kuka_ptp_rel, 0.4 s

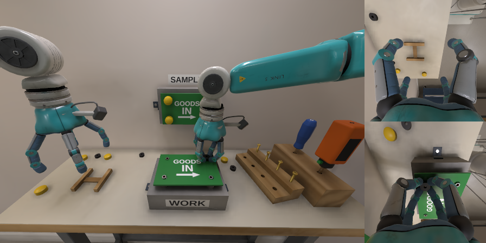R joints 74 28 -81 84 -101 78 117, 458 -74 97, -1 0 -100, -70 72 0, 17, tips 0 -15 123, 15 0 123, 0 15 123, -16 0 123. L joints 66 63 -74 114 -99 79 -70, 405 257 149, 0 0 -100, -71 -70 0, 110, tips 0 62 124, 62 0 124, 0 -62 123, -62 0 123. Torso joints 570. Base. Head 0 25. Camera 168 0 347, 91 0 -42, 0 -100 0

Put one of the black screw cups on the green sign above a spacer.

R: PTP_REL {A1 0.38, A2 0.24, A3 0.28, A4 0.26, A5 0.37, A6 0.40, A7 0.00}
R: GRIP(32.7)
R: SET_thumb({thumb_x 0.0, thumb_y -7.2, thumb_z 0.3})
R: SET_index({index_x 7.1, index_y 0.0, index_z 0.3})
R: SET_middle({middle_x 0.0, middle_y 6.9, middle_z 0.3})
R: SET_ring({ring_x -7.6, ring_y 0.0, ring_z 0.4})
L: PTP_REL {A1 1.47, A2 -0.43, A3 0.76, A4 -0.94, A5 1.60, A6 1.26, A7 -0.44}
L: GRIP(84.8)
L: SET_thumb({thumb_x 0.0, thumb_y -9.0, thumb_z -0.1})
L: SET_index({index_x -15.4, index_y 0.0, index_z -0.2})
L: SET_middle({middle_x 0.0, middle_y 15.8, middle_z -0.3})
L: SET_ring({ring_x 15.8, ring_y 0.0, ring_z -0.4})
